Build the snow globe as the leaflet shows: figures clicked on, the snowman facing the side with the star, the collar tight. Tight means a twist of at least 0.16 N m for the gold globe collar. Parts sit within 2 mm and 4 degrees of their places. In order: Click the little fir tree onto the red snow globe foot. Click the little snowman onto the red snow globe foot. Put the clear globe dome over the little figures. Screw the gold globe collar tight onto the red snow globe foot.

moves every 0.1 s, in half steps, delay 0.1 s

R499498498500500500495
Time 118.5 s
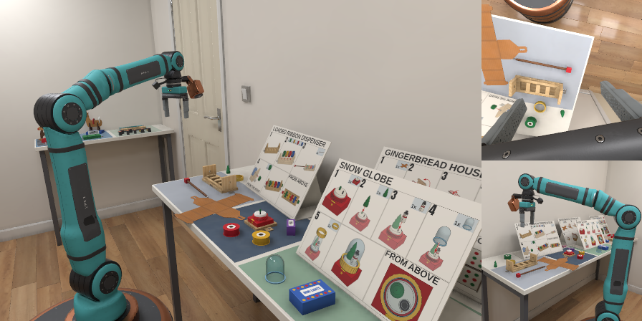C515 R428555645500600500420500560110

R506510508505508496500
R521532524511518492492
R537558545518532484500
R552578561523544475491
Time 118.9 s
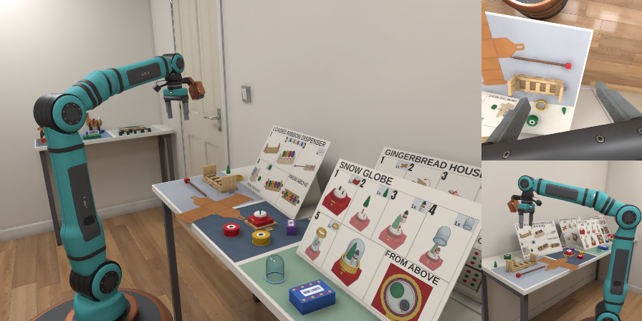C515 R430559648503600504424500565097

R562588571526552469500
R567592573526554465492
R567594574524554463500
R566596571521554461492
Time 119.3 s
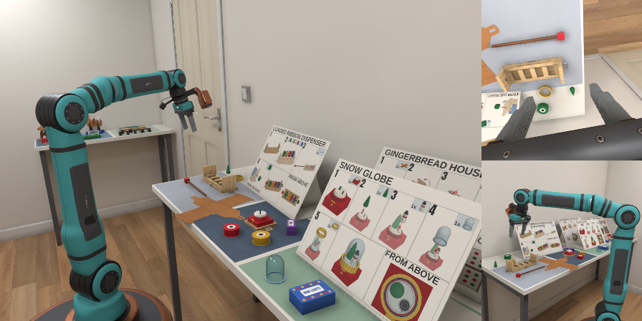C515 R441575660524596514448501585080

R567596571518556460500
R567594569515556458491
R567592566510556457500
R567592565506554456492
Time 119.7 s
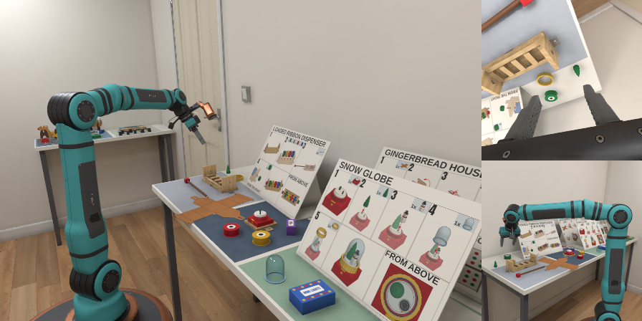C515 R453592673550586510480501598063

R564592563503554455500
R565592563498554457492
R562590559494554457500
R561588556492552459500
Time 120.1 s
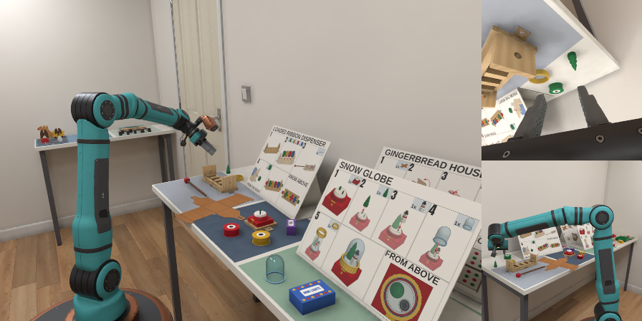C515 R465608684571570490514500599047

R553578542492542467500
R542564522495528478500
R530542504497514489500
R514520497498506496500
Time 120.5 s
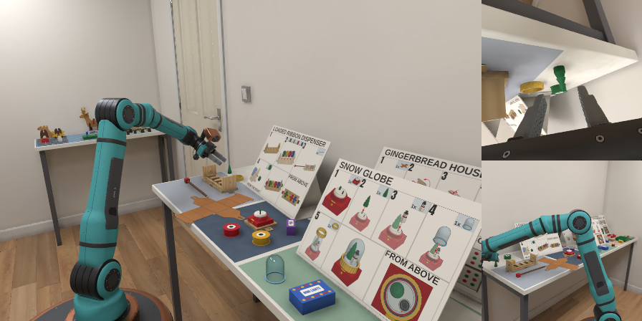C515 R474622691577555469537500593047

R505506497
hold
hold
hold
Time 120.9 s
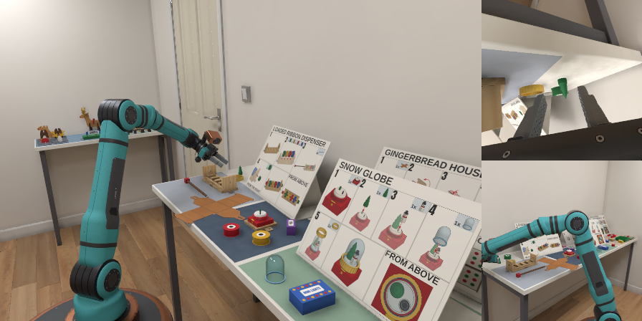C515 R475624691577554467539500592047

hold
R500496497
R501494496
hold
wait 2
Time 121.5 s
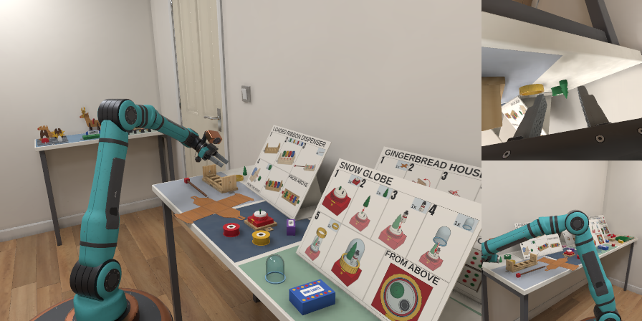C515 R475624691577554468539500592047

R525498487502504501500
R552498476502510504500
R585500462503516508500
R602506455504518508493
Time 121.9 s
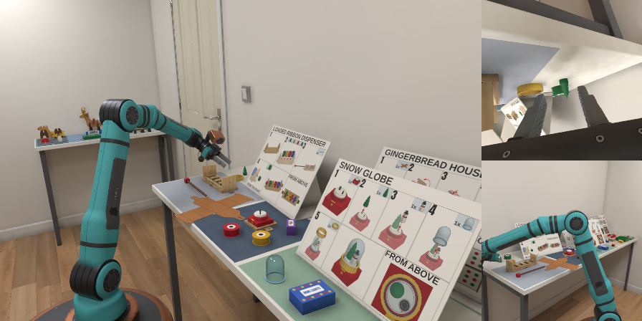C515 R481624689575556465542500591047

R601522453505516507500
R591540456504512505495
R563542467
R536534479500504500500
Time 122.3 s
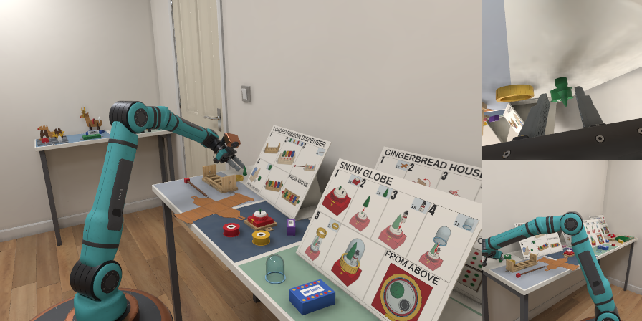C515 R498629681569560460550500587039

R514518490
hold
hold
R499498497500500500461
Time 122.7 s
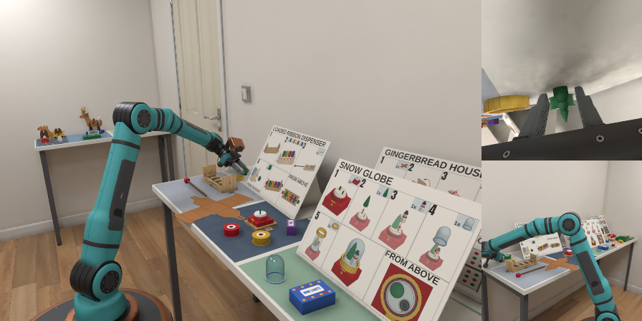C515 R501633679569560459551500586039

hold
hold
hold
hold
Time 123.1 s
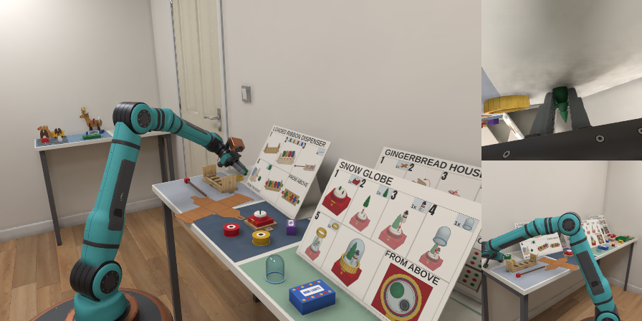C515 R501633679569560459551500586019

hold
R500468493
R501442484
R501418455
R504418426500502500500
R506424398
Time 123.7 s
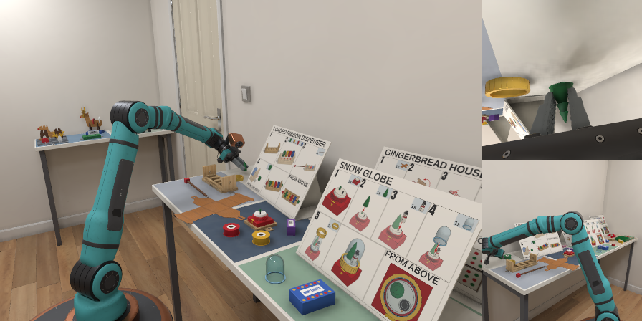C515 R502625676569560459551500586019

R507434385500504500500
R508446376
R508456371500504500500
R508466367500504500500
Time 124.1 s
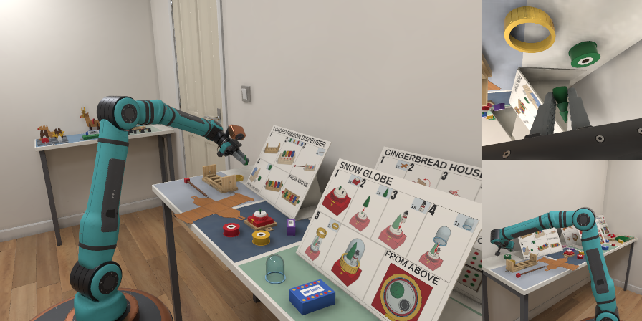C515 R503613657568560458553500585019

R507474364500506500500
R507482362
R508488363500504500500
R507492363500504500500
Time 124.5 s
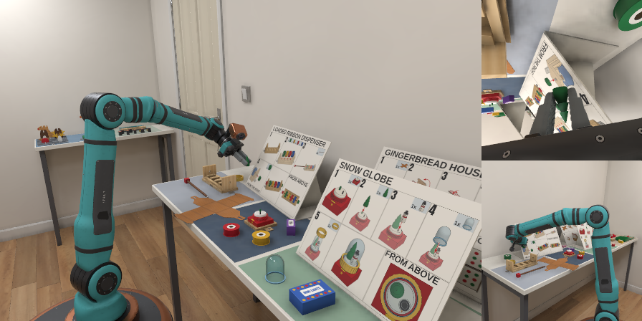C515 R505608633567560456555500584019

R506494363498504499500
R507494364498506499500
R506496364
R508498363500504500500
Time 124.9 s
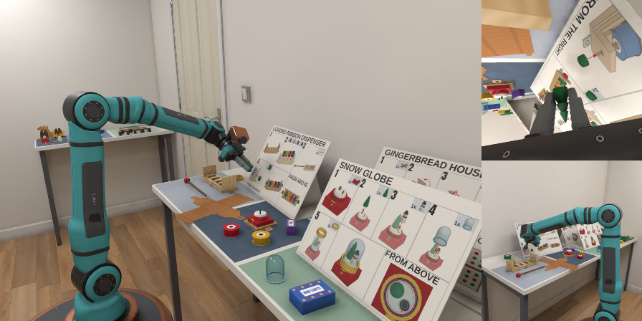C515 R506608609566560455557500582019

R507498363500504500500
R506498363500504500500
R507500364498504499500
R507502364499504497500
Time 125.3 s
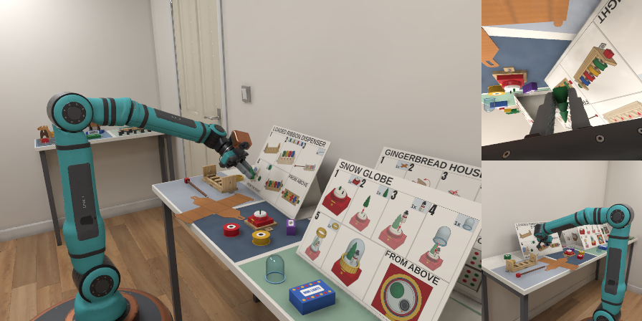C515 R508608585564561453559500581019

R508502365499504497500
R507504365500506500500
R505508367
R506516372498504499500
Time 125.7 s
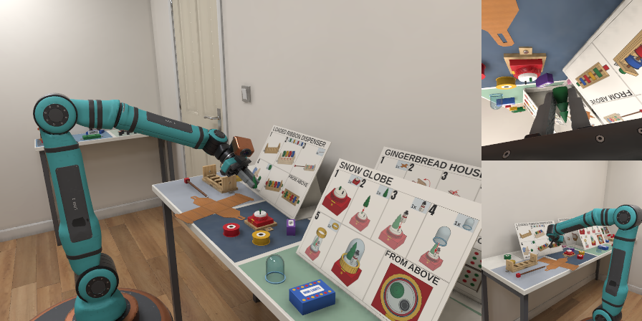C515 R510609561564560452560500580019

R505524386498504499500
R503534419
R502542456
R499532484
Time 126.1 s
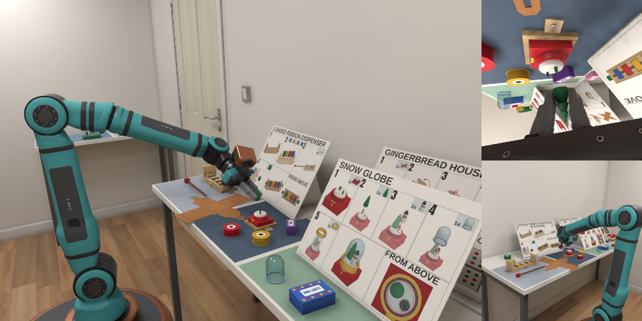C515 R511613540563560450562500578019

hold
hold
R498496499
hold
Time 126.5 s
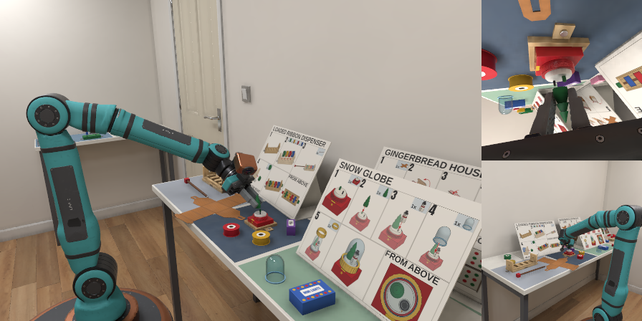C515 R511617538562560450562500578019

hold
hold
R497498501
R496498503
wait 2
R496496498
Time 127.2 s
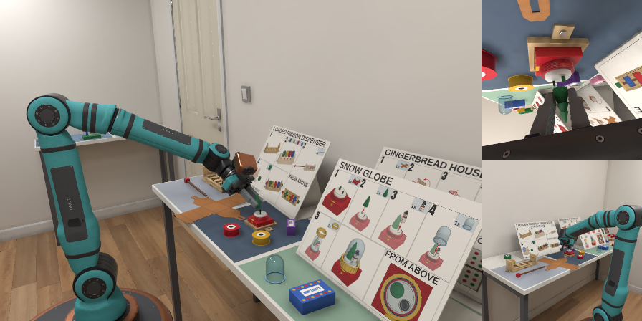C515 R511617538562560450562500578019

hold
hold
R508502502
R516506503498500499500
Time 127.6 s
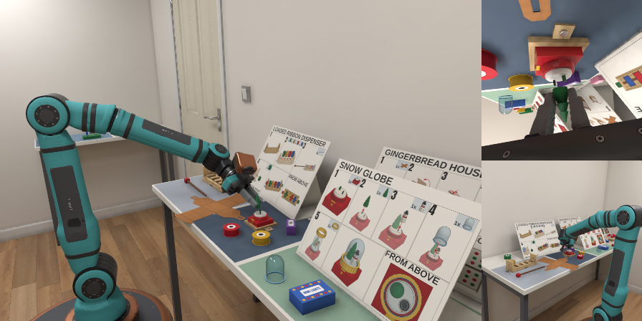C515 R511617538562560450562500578019

R514506503
hold
hold
hold
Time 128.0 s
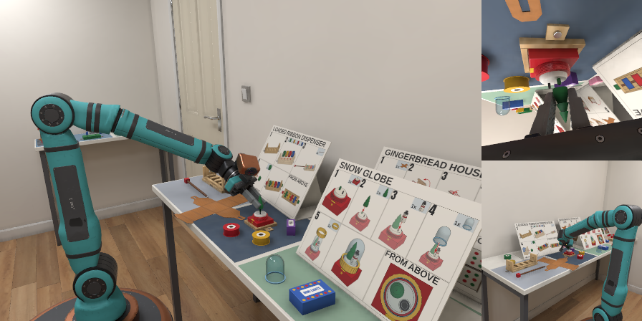C515 R513618539563559450562501578019

R497502501
R497508501
R497512501
R498512499
R498512499
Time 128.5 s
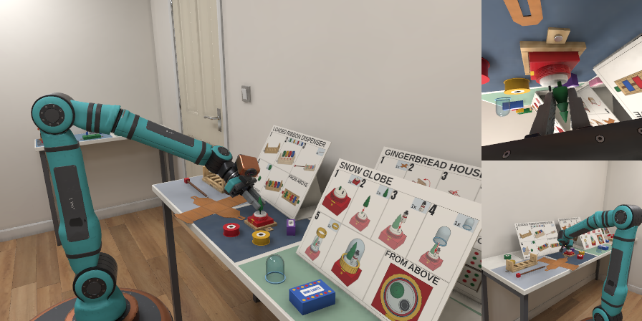C515 R513620539563559449562501578019

R499512497
R501510498
R501506498
R501506498
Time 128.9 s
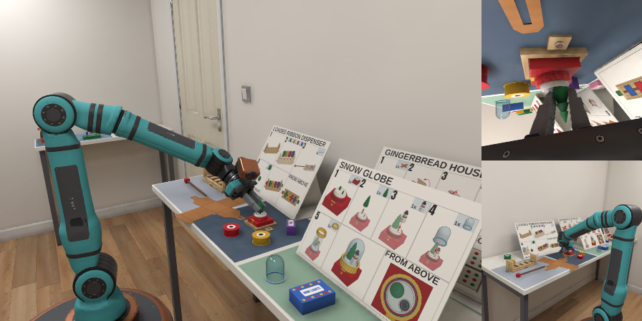C515 R513622539563559449562501578019

R501504498
R498498499
R498492499
R497490501500500500500
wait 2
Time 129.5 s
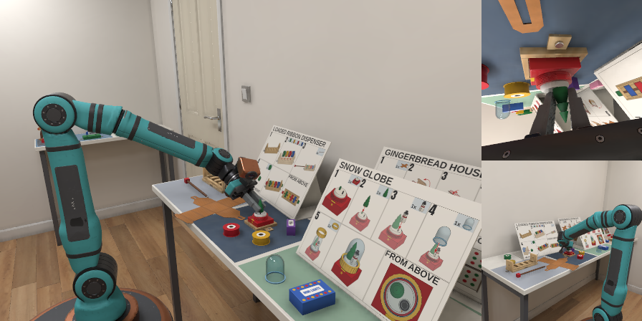C515 R513622539562560449562501578019

hold
hold
R498500499
R498502499500500500510
R498502499500500500507
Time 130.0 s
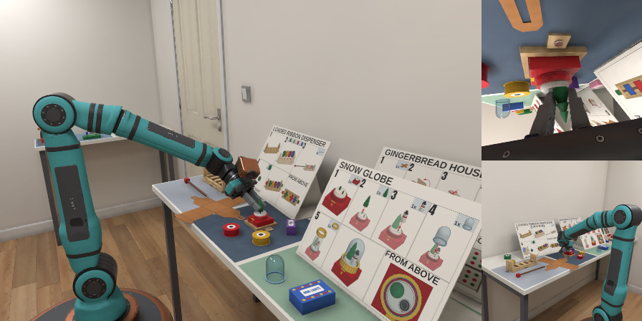C515 R513621539562559449562501578019

hold
hold
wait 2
R492470503
R486440506
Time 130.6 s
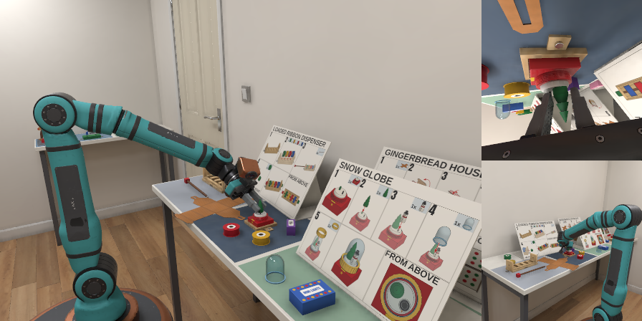C515 R513622539562560449562501578026

R482410505
R484400492500498500500
R492412456500496500500
R503430417500492500503
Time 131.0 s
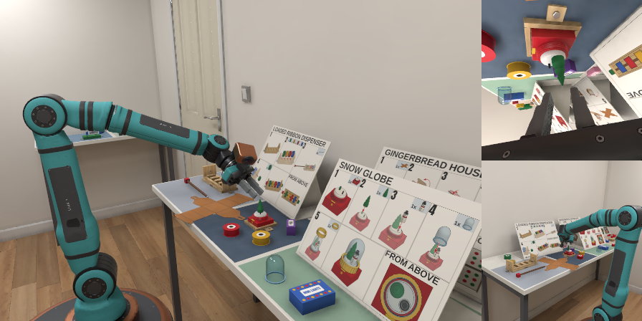C515 R511607539563560450562501578026

R514452386499490497500
R519466372499490497500
R519472367499490497500
R520472365498490499503
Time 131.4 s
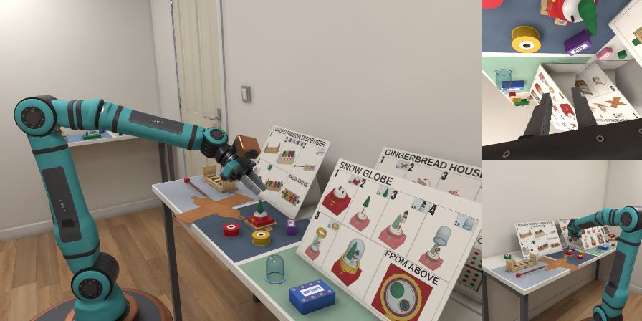C515 R514599519566559454557501582029

R520472366498490499500
R520474365499490497500
R518474365499490497500
R519474364499490497500
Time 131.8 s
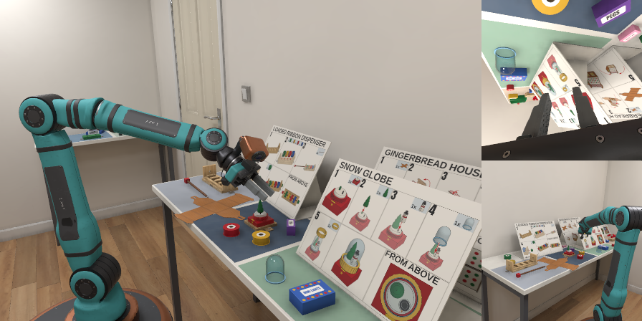C515 R518595496569559458552501586032

R519474364498490499500
R521474366498490499504
R518474365498490499500
R519472364500490497500
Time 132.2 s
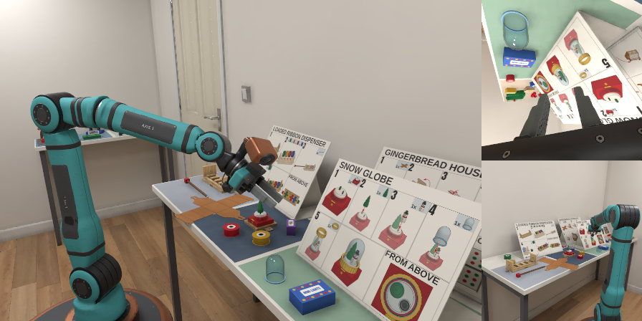C515 R522590472572559463546501589036

R518472365500490497500
R518472366500490497500
R519474368498490499500
R519474367498490499503
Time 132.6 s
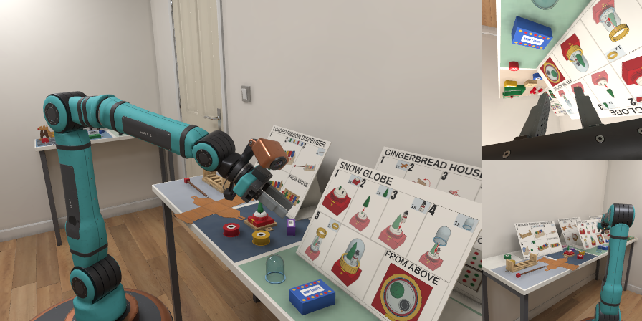C515 R525586448574559468540500592036

R519474367499490499500
R519474369499490499500
R517474371499490499500
R518474375500490497500
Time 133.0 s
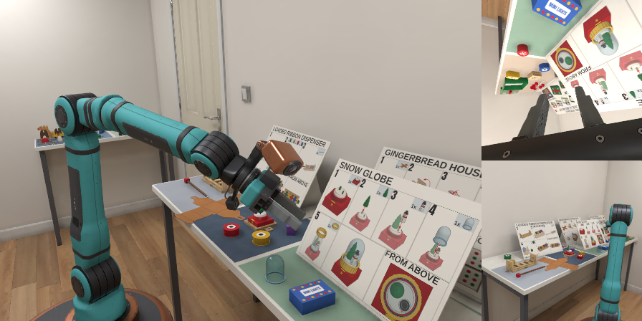C515 R529582425576558473534500594039

R514478395500492497500
R510482421500494497503
R503486456
hold
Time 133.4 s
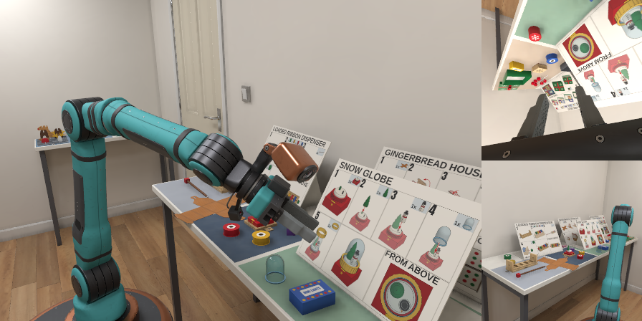C515 R532579407578558477529499596042

hold
hold
hold
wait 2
R496500528500496500500
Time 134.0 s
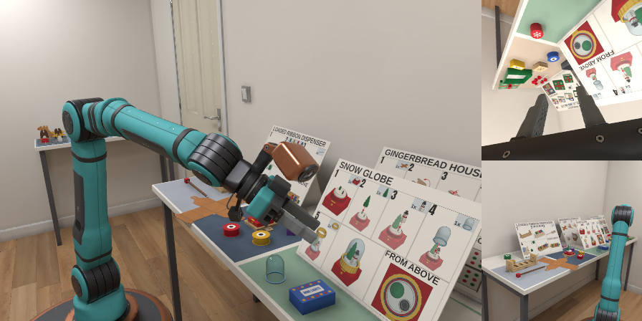C515 R532578406579557477529499596042

R493500558500490500500
R490500593499484499500
R487500615499480498500
R485504629500478500500
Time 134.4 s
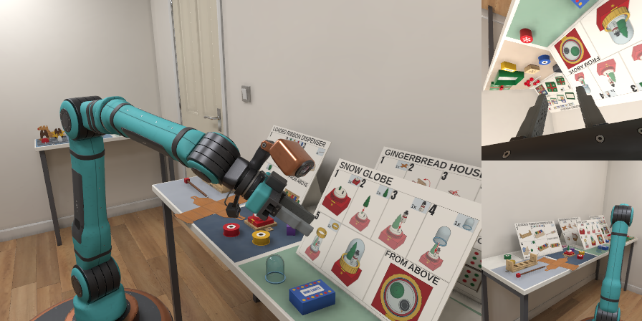C515 R531579417580557482523500597042

R485504634500478500500
R486504634501478502500
R485504634501476502500
R485502636501476502500
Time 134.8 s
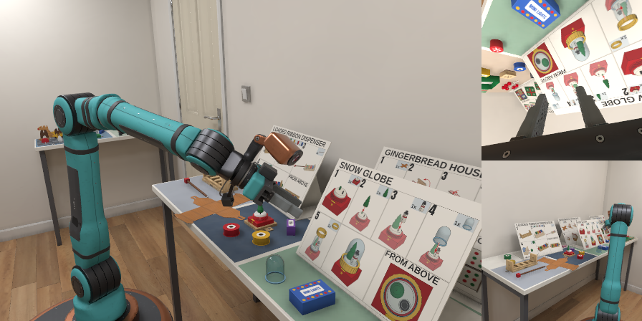C515 R529580440582557492510500600042

R484504635502476499500
R484504634502476499500
R484504633502476499500
R483502633500476500500
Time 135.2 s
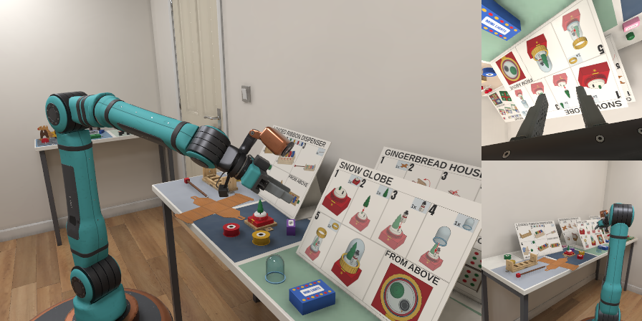C515 R527581464582557504496500600042

R484502634500476500500
R484502634500476500500
R485502633503476501500
R484502630502476501500
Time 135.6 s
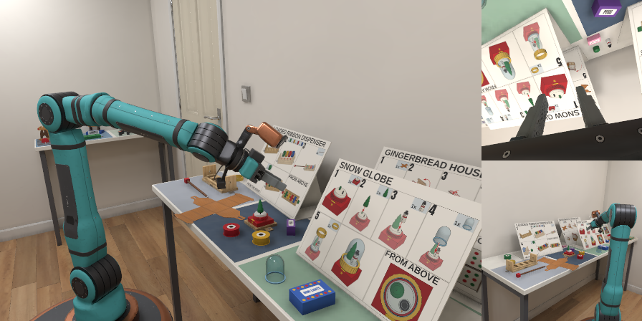C515 R525582488581557515482501598042

R484504624502478500500
R486504603502482500500
R488502577500486500500
R493500544
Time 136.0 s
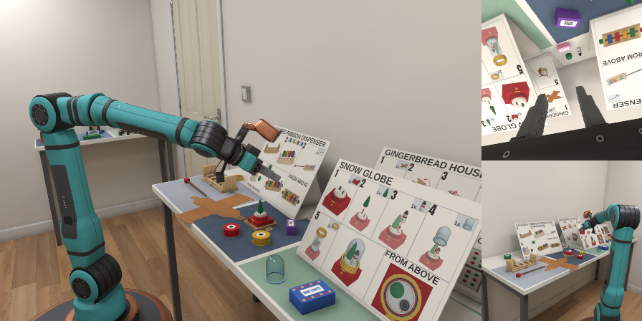C515 R522583509578557524470500595042

hold
R497496504502498500500
hold
hold
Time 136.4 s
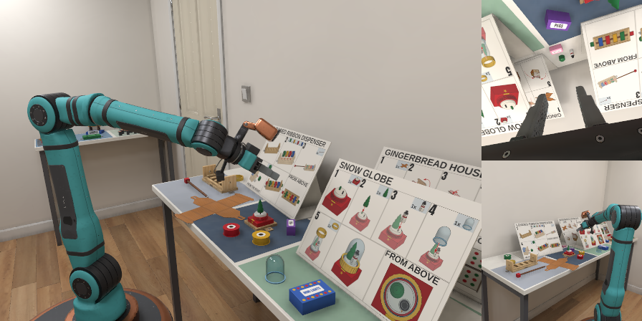C515 R522583513577557527467500595042

R521504510495490511500
R545508519490480521497
R565516526487472529500
R565514527487472529500
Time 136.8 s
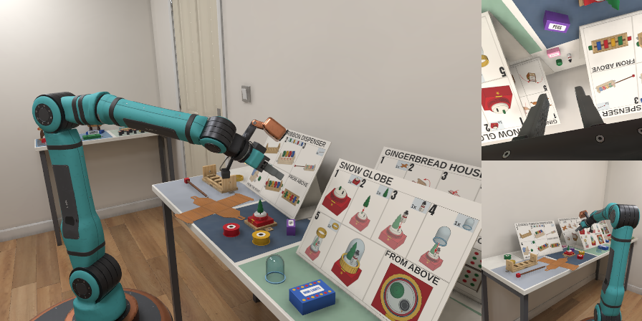C515 R527584515570564530460501592039

R556512525486470528500
R548508528486470527500
R549504529484474528500
R557500532482484529500
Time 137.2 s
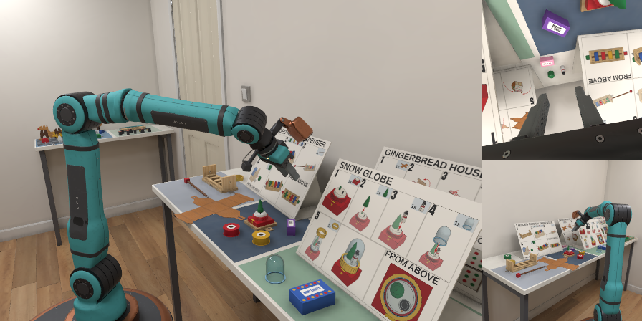C515 R538587520552578535444500583039

R573492536479496530500
R588486541478506531497
R600486542478508532497
R604492537478506530500
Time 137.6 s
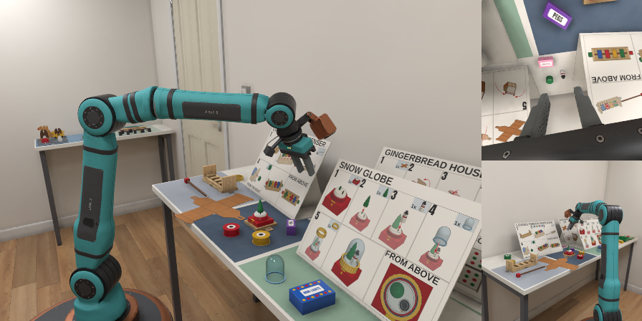C515 R551586526535590525442500582036

R599506522479494526500
R586522508483480521500
R563536496485468517500
R543546492488462514500
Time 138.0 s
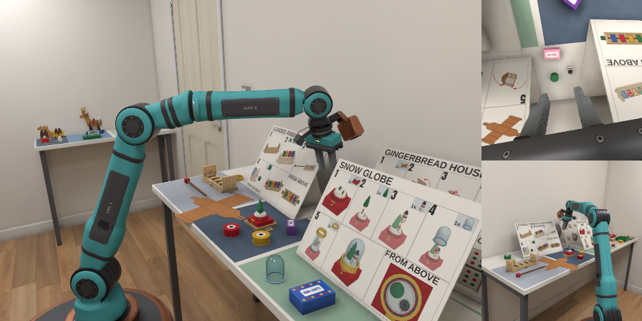C515 R569588530518597514438500579036

R524554492491460511500
R512562491491460508500
R504576493492462506500
R500590497491466506500
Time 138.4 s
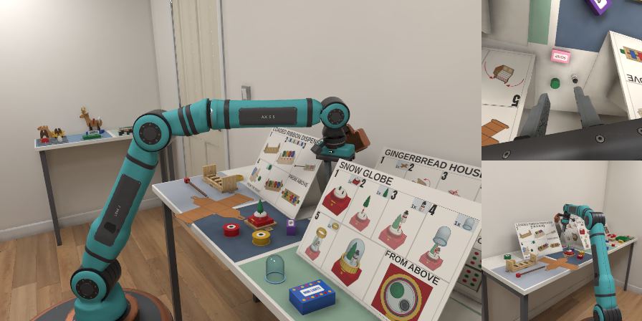C515 R574599528508599511421500561036

R498592501497478503500
R498584507502488499500
R500570514508496494500
R504558524510498493500
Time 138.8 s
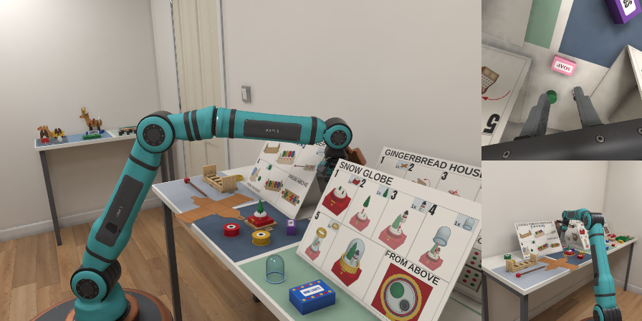C515 R574615529506599511413500550036

R506548530513498494500
R505540528513494494500
R502524516
R499510506
